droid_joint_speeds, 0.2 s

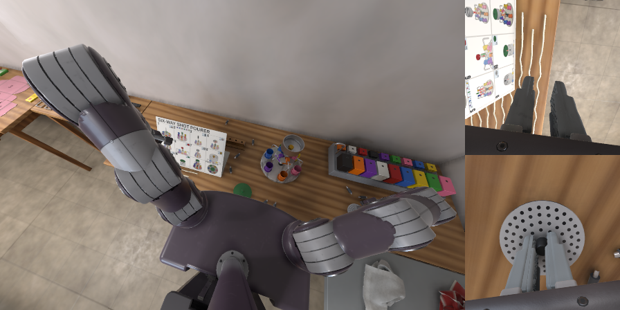R joints 56 67 30 51 0 31 3, 326 -583 55, 1 -1 -100, 86 51 0, 13. L joints 53 7 19 125 0 30 32, 232 413 328, 0 0 -100, -100 8 0, 22. Torso joints 880. Base. Camera 4 17 918, 47 14 -87, 29 -96 0

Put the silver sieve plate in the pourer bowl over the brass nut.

[-0.33, -0.81, 0.36, 0.69, 0.00, -0.24, 0.32, 1.00, 0.00, -0.01, 0.00, 0.01, 0.00, 0.00, 0.01, 0.76, 0.000, 0.000, 0.000, 0.00]
